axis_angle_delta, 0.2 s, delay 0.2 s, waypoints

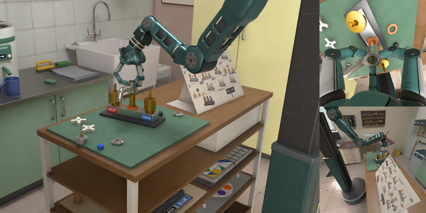R 583 14 151, 0 0 -100, -67 -75 0, 34, tips 0 -26 136, 22 13 135, -22 13 135. Base. Camera -417 900 568, 65 -68 -35, -71 -70 4

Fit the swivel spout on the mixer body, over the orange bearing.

position: 0.0 0.0 -2.4; rotation: 0.54 0.03 0.84 0.7; gripper: 2.0; thumb: 0.0 1.6 -1.0; index: -2.1 -1.2 -1.6; middle: 2.1 -1.2 -1.6
base: 0.0 0.0 0.0
